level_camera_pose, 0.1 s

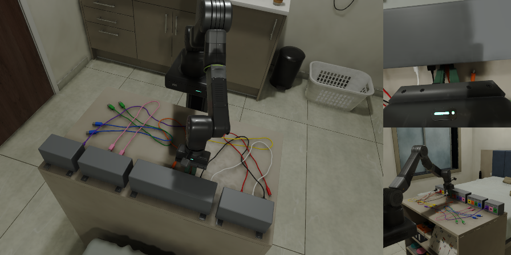R 55 845 536, -5 98 -17, -96 0 29, 10. Base. Camera 1739, 5 74 67, 100 -7 0
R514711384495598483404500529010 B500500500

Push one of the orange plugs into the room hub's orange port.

R513711383495598483404500529000
